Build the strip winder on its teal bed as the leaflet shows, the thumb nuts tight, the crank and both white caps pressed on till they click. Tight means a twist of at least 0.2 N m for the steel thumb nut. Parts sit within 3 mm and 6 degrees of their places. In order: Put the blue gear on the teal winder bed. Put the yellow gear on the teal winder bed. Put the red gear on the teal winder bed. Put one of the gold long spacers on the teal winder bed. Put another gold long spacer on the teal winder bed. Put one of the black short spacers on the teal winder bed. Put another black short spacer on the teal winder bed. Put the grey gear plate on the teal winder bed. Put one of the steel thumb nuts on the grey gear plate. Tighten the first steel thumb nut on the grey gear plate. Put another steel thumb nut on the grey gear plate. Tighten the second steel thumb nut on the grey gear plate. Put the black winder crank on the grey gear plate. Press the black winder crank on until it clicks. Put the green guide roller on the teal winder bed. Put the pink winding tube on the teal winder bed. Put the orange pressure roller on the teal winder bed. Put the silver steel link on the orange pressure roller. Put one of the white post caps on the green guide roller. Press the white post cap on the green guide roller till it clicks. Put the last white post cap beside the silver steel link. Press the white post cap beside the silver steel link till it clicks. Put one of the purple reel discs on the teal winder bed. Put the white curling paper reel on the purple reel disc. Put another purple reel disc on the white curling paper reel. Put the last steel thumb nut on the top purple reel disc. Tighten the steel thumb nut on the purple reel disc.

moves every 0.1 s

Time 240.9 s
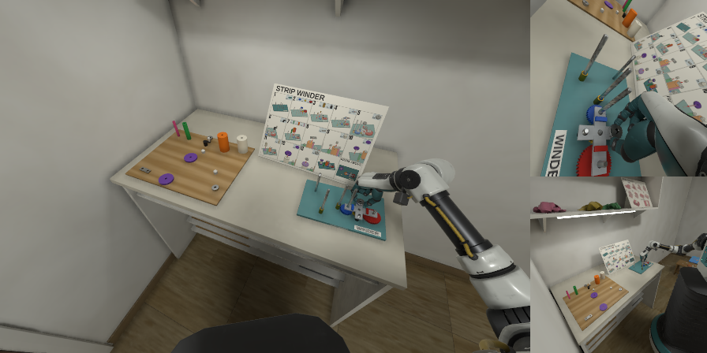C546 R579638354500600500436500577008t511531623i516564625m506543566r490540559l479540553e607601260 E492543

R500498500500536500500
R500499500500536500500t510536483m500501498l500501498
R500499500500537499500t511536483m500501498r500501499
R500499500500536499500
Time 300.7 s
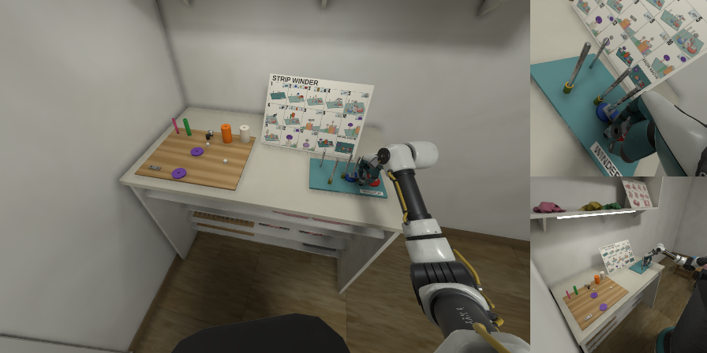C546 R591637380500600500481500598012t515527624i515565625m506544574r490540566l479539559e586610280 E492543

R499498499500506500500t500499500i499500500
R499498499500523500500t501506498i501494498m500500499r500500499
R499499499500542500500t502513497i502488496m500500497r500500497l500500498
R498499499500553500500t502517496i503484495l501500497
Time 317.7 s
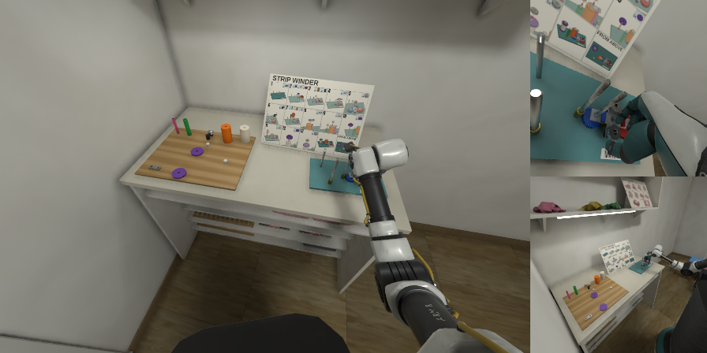C546 R591637380501600500539500592018t515524625i515570625m507543574r490541566l479539560e571617283 E492543

R499502499500459501500
R500500499500478501500
hold
Ri499500500
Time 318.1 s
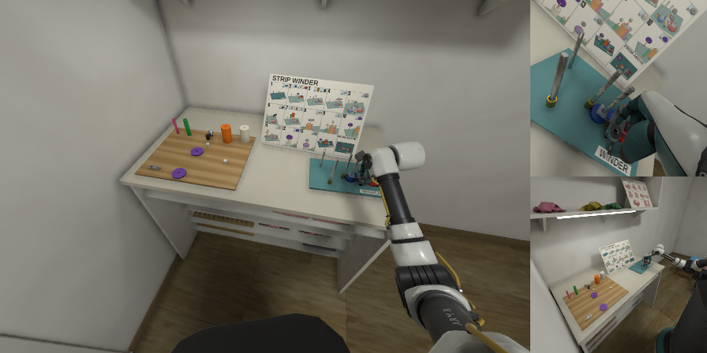C546 R590637380500600500512500599018t515524625i515569625m507543574r490541566l479539560e580614280 E492543

hold
Rt500506499i500496500
R500499499500500500500
Rt499506500i500496500
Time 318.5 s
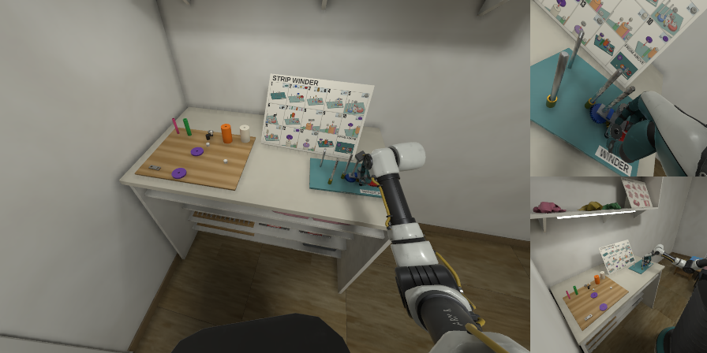C546 R591638380499600500512500599013t516527624i515566625m507543574r490541566l479539560e580614280 E492543

Rt499499500i500496500
R499498499i500496500
Rt500507499i501495499
Rt502522493i503481493m500500498r500500498l500500498
Rt504535486i506469485m500500497r500500497
R499498499500506500500t504538482i507465482m500500497l501500497
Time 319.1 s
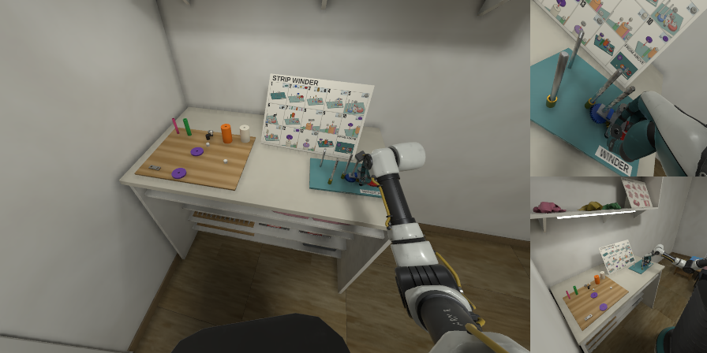C546 R591638380499600500512500599010t516529624i515564625m507544572r490541564l479539558e580614280 E492543

R499499499500519500500i507465482m500500497r500500497
R499499499500529500500t503537483m500500497r500500497l501501497
R499499499500533499500m500500497
R500499499500534499500t507537483m500500497r500500497l500500498
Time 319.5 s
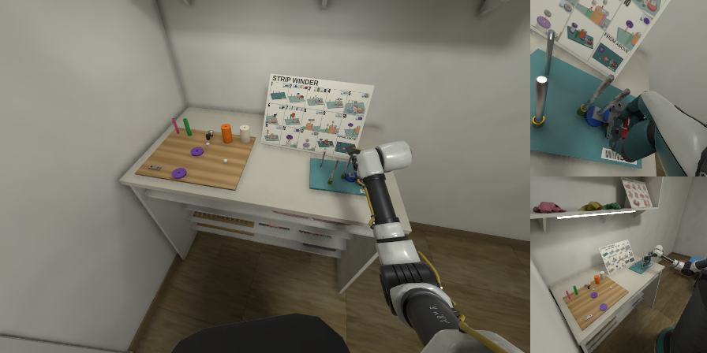C546 R591638380499600500545500589008t510530624i516563625m507544568r490541561l479540555e572617283 E492543

R500499499500534499500t510537483i506466483m500500497l500500498
R500498498500528499500
R500498498499515500500t514537483m500500497r500501498l500501498
hold
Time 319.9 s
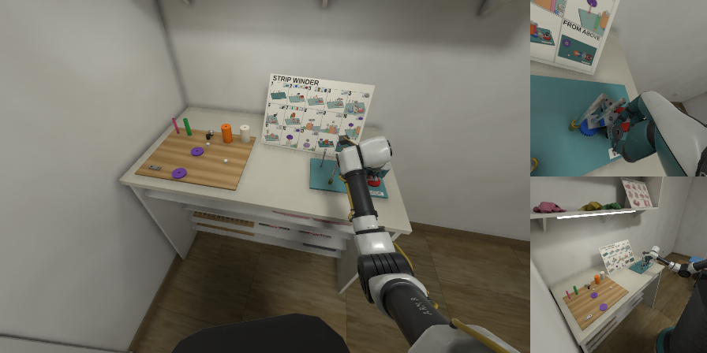C546 R591638380499600501575500566008t508530623i517562625m507544565r490541558l479540553e563617287 E492543

hold
Rt515538482m500501499r500501499l500501499
R500499498500506499500
R500499498500520499500
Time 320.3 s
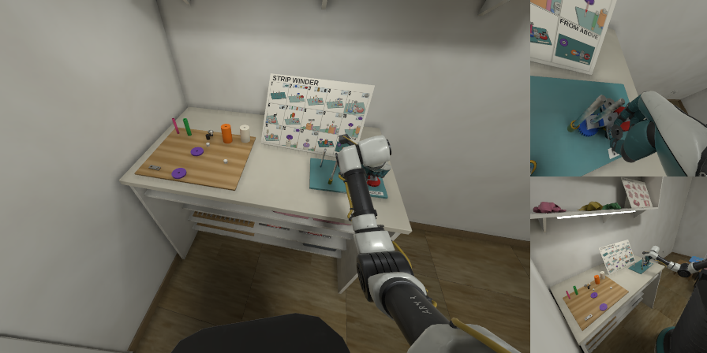C546 R591638380500600500577500564009t511530624i516562625m507544563r490542557l478541551e562616288 E492543

R499499498500531500500t514538482i506467484r499501499
R499499499500536500500
R499498499500530500500
R499498498500516500500
